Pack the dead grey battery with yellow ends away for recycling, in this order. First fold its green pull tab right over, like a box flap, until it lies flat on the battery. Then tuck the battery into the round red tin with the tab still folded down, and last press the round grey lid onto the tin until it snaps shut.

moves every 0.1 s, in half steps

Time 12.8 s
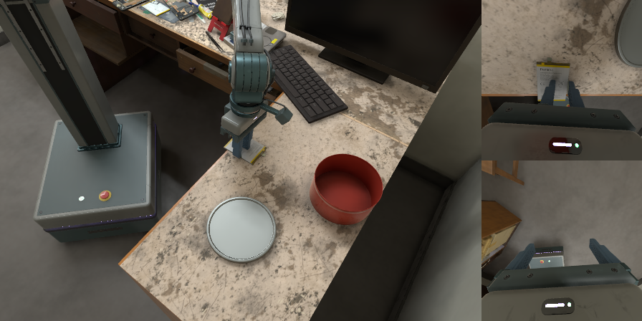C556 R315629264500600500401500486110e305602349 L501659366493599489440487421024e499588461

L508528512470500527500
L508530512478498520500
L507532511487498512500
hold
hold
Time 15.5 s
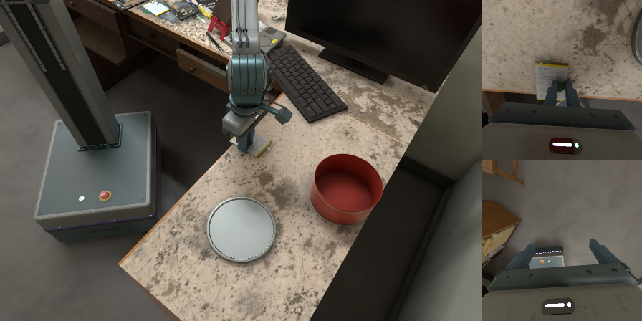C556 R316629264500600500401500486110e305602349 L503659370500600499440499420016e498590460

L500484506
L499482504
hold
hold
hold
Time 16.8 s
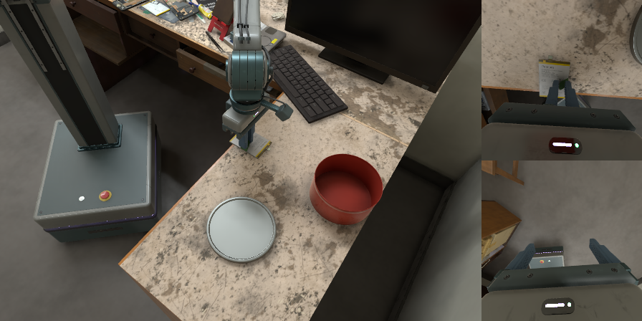C556 R316629264500600500401500486110e305602349 L504657371501600500439500420012e499588461

hold
hold
L499482502
L500468506
L508468515
L516482524
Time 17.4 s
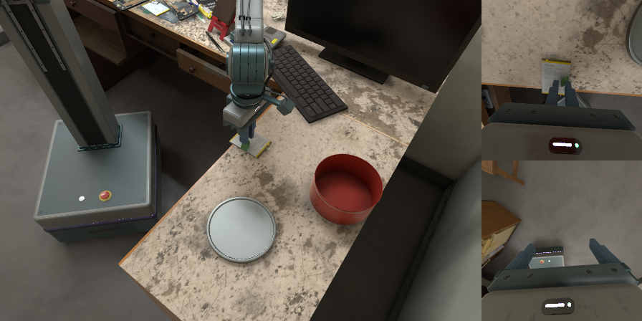C556 R316629264500600500401500486110e305602349 L504653372501600500439500420012e502583461

L515504523
L511518517
R499498502 L507526514
L507524514
L507524514
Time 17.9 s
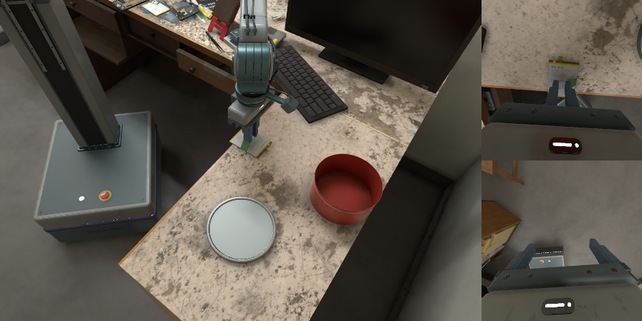C556 R316629264500600500401500486110e305602349 L507656375501600499439500420012e503579463

L505526509
L500530506502500501500
L497530500
L496522499
L496512499
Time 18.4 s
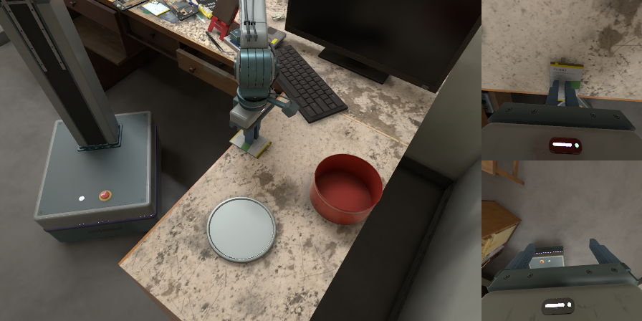C556 R316628264500600500401500486110e305602349 L507659376501600500439500420011e501583464

L497506500
L497496500
L497486500
L497478500
L496478502
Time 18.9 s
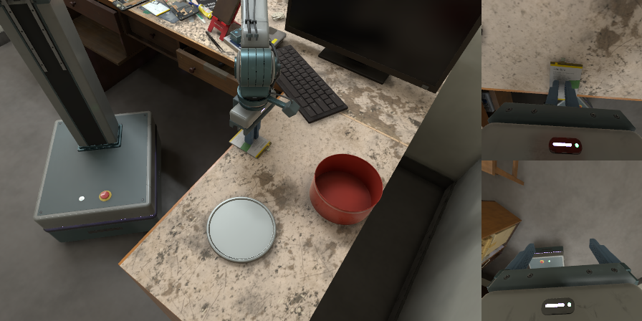C556 R316629264499600500401500486110e305602349 L507658375500600500439500420012e502581463

hold
hold
L499496502
hold
hold
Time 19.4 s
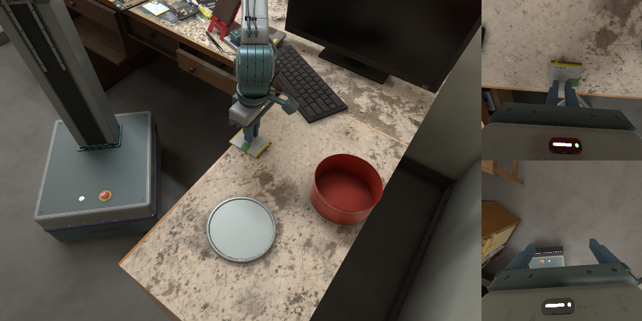C556 R316629264500600500401500486110e305602349 L507657375500600500439500420012e503579463

L499496502500500500540
L499496502500500500540
L499496502500500500540
L499496502500500500540
L499496502498500499540
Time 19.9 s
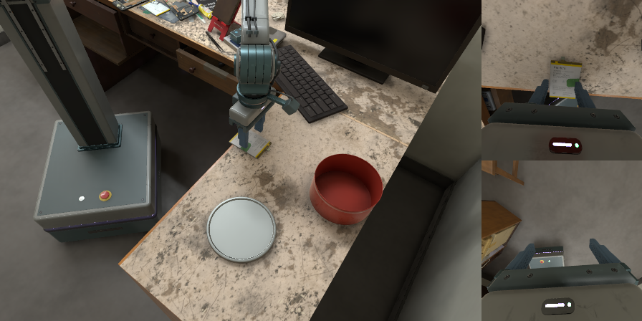C556 R316629264500600500401500486110e305602349 L507657375500600500439500420052e503579463

L499496502498500499526
hold
L497498503500500500500
L496498502
L493502496500502500500
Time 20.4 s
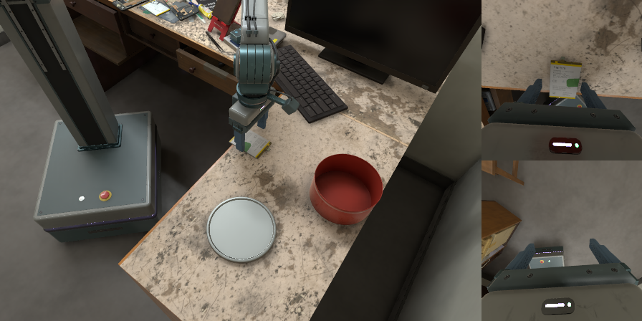C556 R316629264500600500401500486110e305602349 L507657375500600500439500420078e503579463

L492508494
L494516495
L496518499
hold
hold
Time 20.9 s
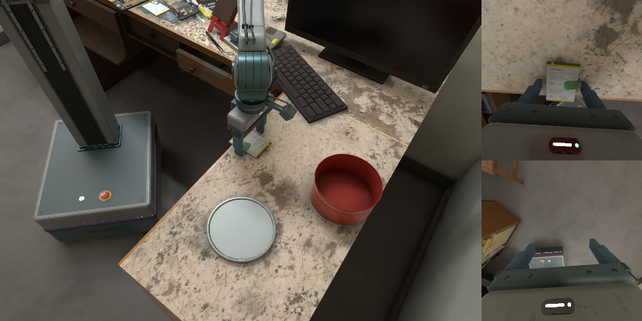C556 R316629264500600500401500486110e305602349 L506660374500600500439500421078e500585463

hold
hold
L499496502500500500478
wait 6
L499496502500500500494
L500484500
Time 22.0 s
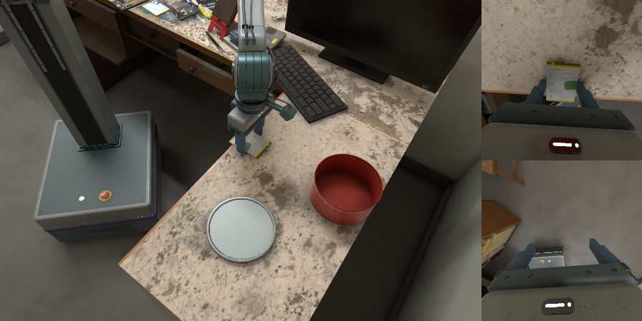C556 R316629264500600500401500486110e305602349 L506660374500600500439500421061e500585463

L504462498500502500500
L519440487498510499500
L540430468498522499500
L561428449497534497500
L578430435497542497500
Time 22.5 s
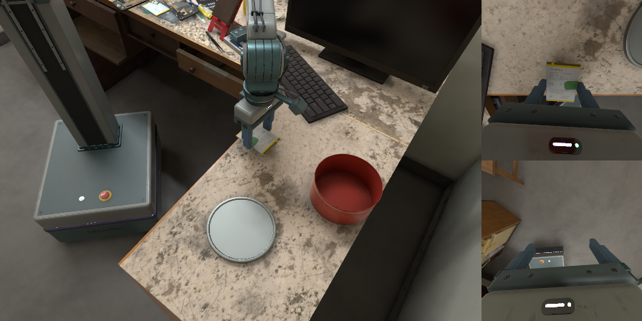C556 R316629264500600500401500486110e305602349 L512650370500600499431500428061e504579459

L585434430497544497500
L590440427497544497500
L593450427497540497500
L596464424497536497500
L598476421497530497500
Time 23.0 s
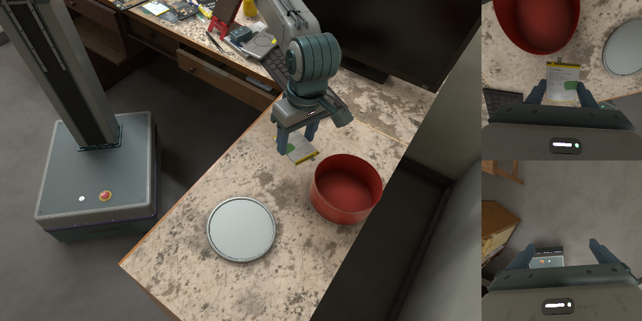C556 R316629264500600500401500486110e305603349 L529639356501600497414499449061e502586442

L602486416498526496500
L602492413498524496500
L602494413498524496500
L580494429498520496500
L548494459
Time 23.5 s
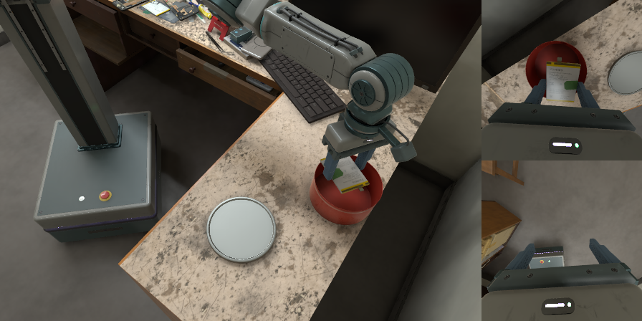C556 R316629264499600500401499486110e305603349 L551637338500600495406499467061e495587410

L519496484500506497500
hold
hold
L497496503
hold
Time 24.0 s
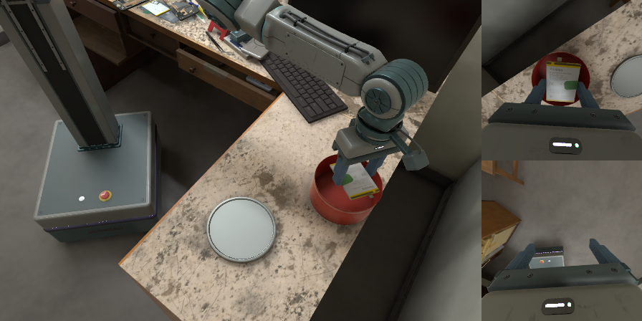C556 R316629264500600500401500486110e304603349 L555637334501600495404500471061e494585405

hold
L497518510
L496544520
L496570520
L497580513
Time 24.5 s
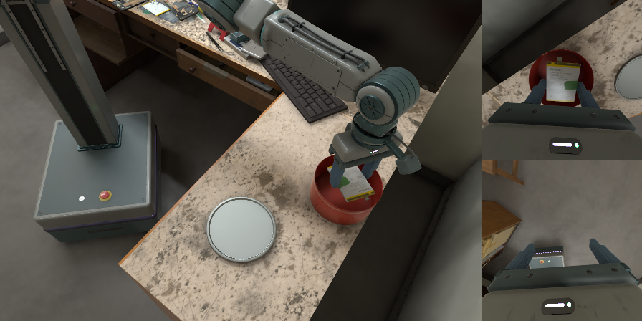C556 R316629264500600500401500486110e305603349 L555643336501600495404500470061e494587407

L496580505
L496572502
L496554502
L496534502
L497516503
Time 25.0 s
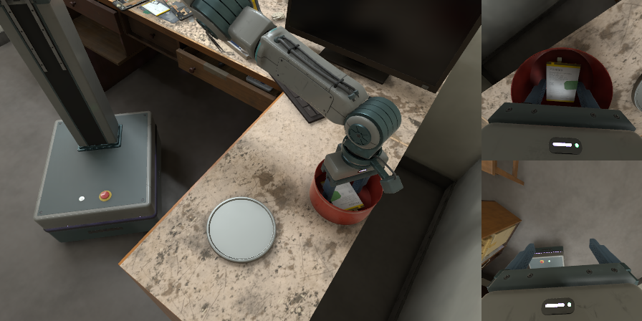C556 R316629264500600500401500486110e305603349 L555658337501600495404500470061e491589403

hold
L497500503498500499500
hold
hold
hold
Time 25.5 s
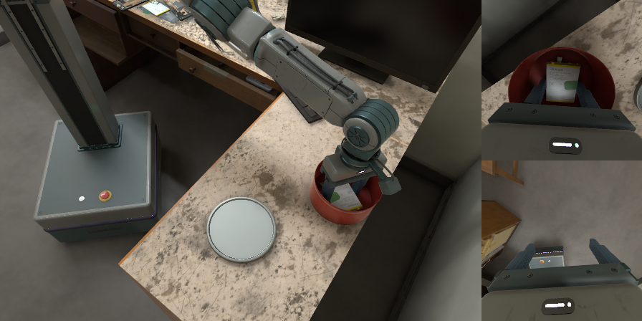C556 R316629264500600500401500486110e305603349 L555659337501600495404500470061e491589403

L499498502500500500512
hold
hold
hold
L497496503498500499500
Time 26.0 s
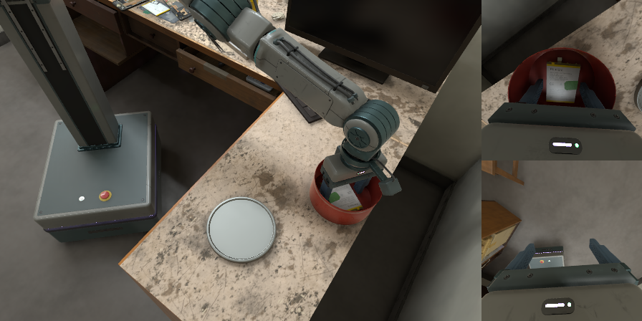C556 R316629264500600500401500486110e305603349 L555659337501600495404500470073e490589402

hold
L497472503
L499428502
L496388499498502499500
L488372498500506497500
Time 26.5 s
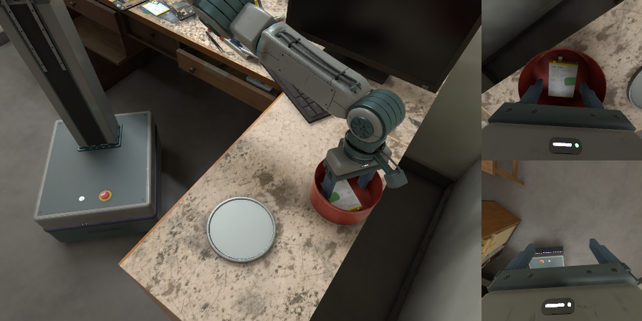C556 R316629264500600500401500486110e305603349 L555651336502600495404500471073e493589406

L466394490501520490500
L437432476500540479500
L410470464499558470500
L394488455499570467500
L391496453499570467500
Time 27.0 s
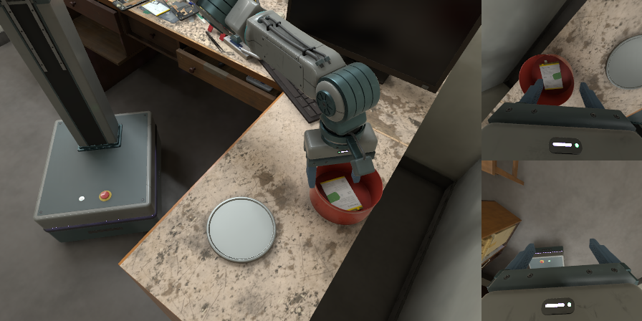C556 R316629264500600500401500486110e304603349 L543637331515599492401515499073e492595415

L391498453499568467500
L394502455498558472500
L398508456498550477500
L401512459498540480500
L403516460499534483500
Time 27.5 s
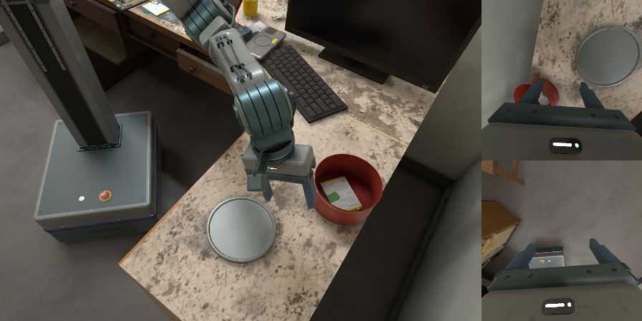C556 R316629264500600500401500486110e305603349 L523638322528594482413533536073e482607417

L404518461499530486500
L404518461499530486500
L421514470499524489500
L450508482
hold
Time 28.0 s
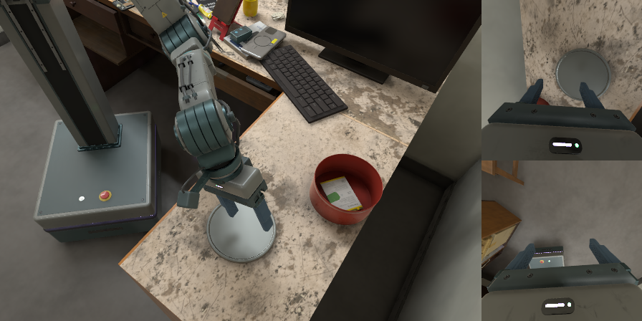C556 R316629264500600500401500486110e305603349 L504642314534591475427542553073e469617414

hold
hold
hold
L506530502500502500500
L512560502
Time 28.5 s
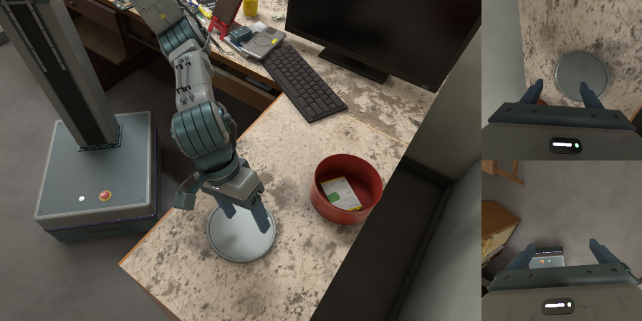C556 R316629264500600500401500486110e305603349 L503643314533591475427542554073e468617414

L513572503
L503554505500500497500
L479524519493500489500
L453502534487500481500
L435496550482500477500
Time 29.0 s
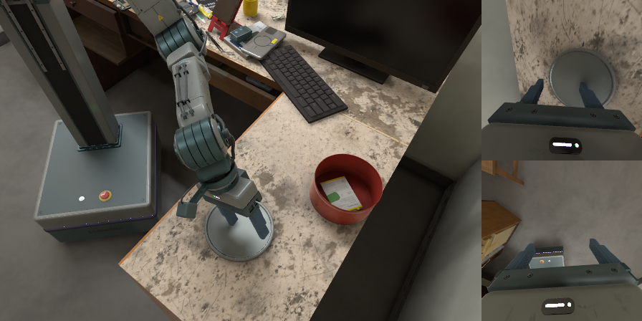C556 R316629264500600500401500486110e305603349 L504653315536589473429545554072e465621419

L428496557481500476500
L427496559481500476500
L425496558481500476500
L425496558482500475500
L428494554482500475500
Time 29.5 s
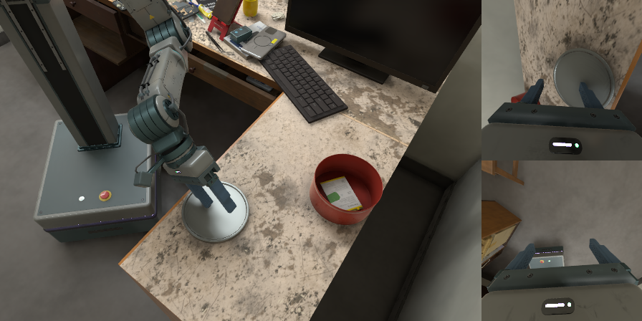C556 R316629264500600500401500486110e305603349 L488650326552575460440566545071e453630436

L446480543482500475500
L466464529481500476500
L486464514486500483500
hold
hold
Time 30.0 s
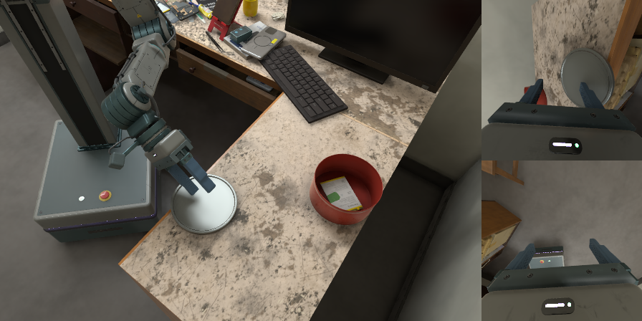C556 R316629264500600500401500486110e305603349 L481646332562562452451579537073e443634446

L499496502
hold
hold
L474498522495498493464
L447500542489498485500
L421502559485500480500
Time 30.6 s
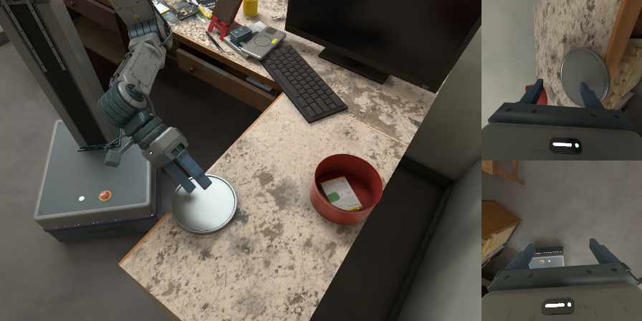C556 R316629264500600500401500486110e305603349 L480646333564560452452580536073e437635449

L417500561482500477500
L427508556481500476500
L443522543481500473500
L464542527478500471500
L481556513476500467500
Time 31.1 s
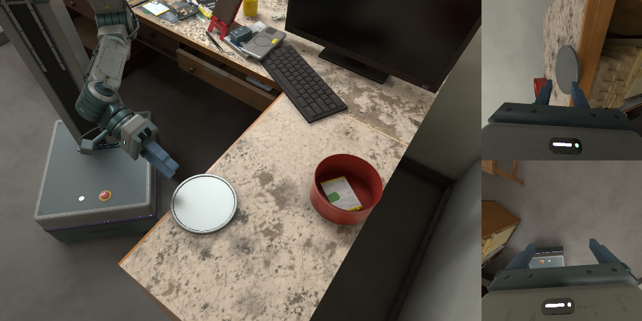C556 R316629264500600500401500486110e305602349 L464649345574539445469592523037e412636465

L496558499478500471500
L506550490482502477500
L520532483490502487500
L530518480
L526506485
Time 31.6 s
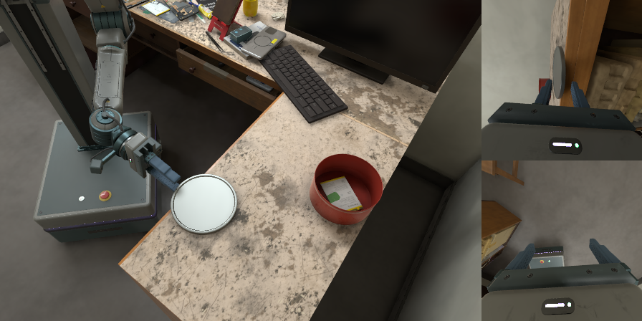C556 R316629264500600500401500486110e305602349 L466659343578521441483598513037e411636464

hold
L504498498
hold
hold
hold
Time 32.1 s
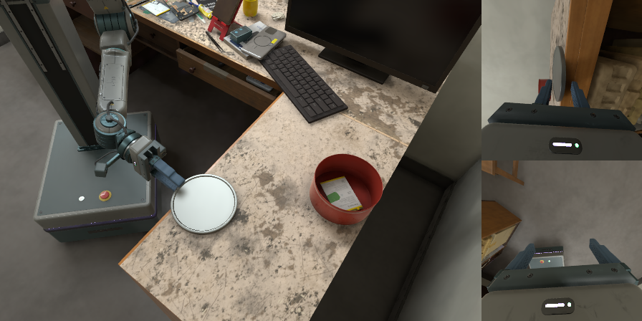C556 R316629264500600500401500486110e305602349 L468659341578521441483598513037e413636463

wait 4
L500500500500500500462
hold
hold
hold
L500496503
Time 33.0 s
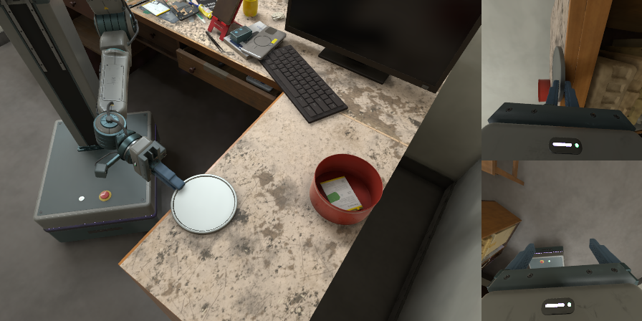C556 R316629264500600500401500486110e305602349 L468659341578521441483598513011e413636463

hold
hold
hold
L500490503
L500470503
L512442502
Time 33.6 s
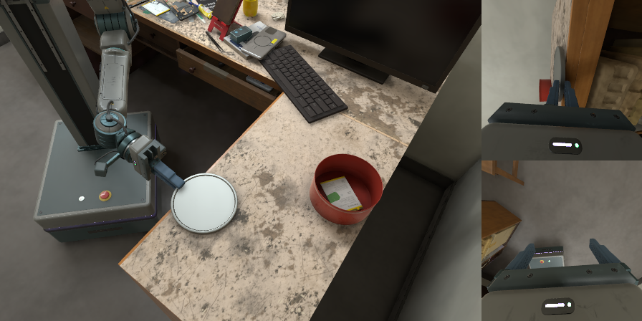C556 R316629264500600500401500486110e305602349 L468658341578520441484598512010e413636463

L530418502
L550400503
L563390503
L571392505
L580404504
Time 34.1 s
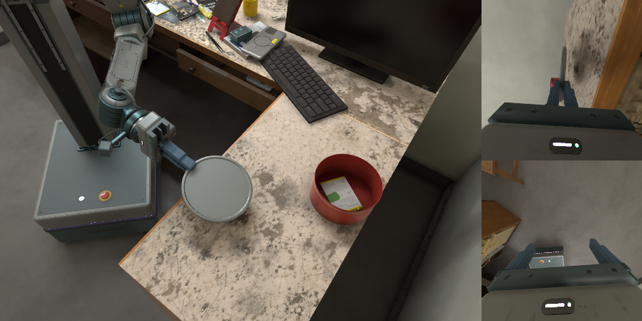C556 R316629264500600500401500486110e305602349 L478639342578521441483598513008e427635464

L593428505
L608456505
L623480506
L631494506
L634498508
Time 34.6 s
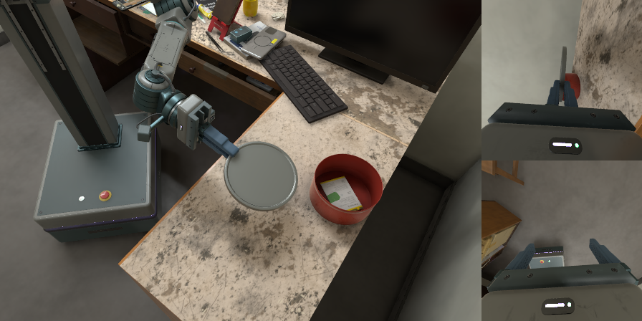C556 R316629264500600500401500486110e305602349 L500630342578521441483598513008e460624466

L633498507
L631496509
L630496507
L629496509
L625496506
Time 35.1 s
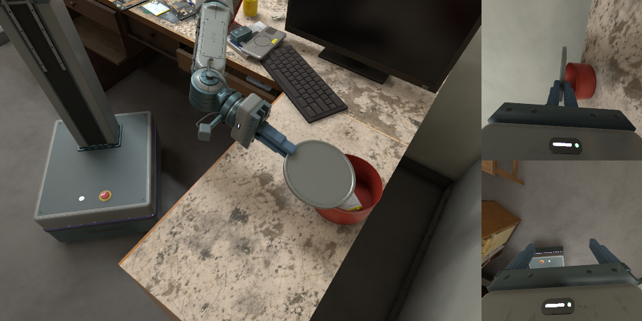C556 R316629264500600500401500486110e305602349 L526630343578521441483598513008e484606466

L607496506
L580496504
L549496504
L523496504498498499500
hold
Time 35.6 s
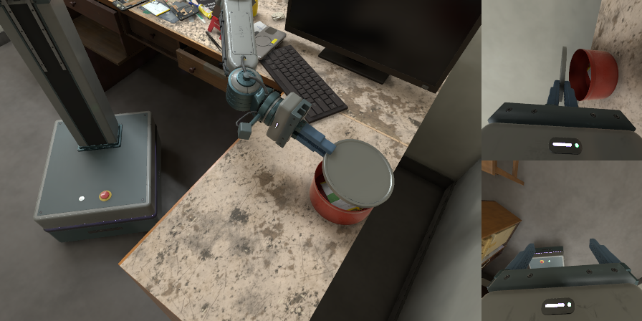C556 R316629264500600500401500486110e305602349 L545630344578521441483598513008e492597464

hold
L497496503500500500500
hold
hold
L496512499
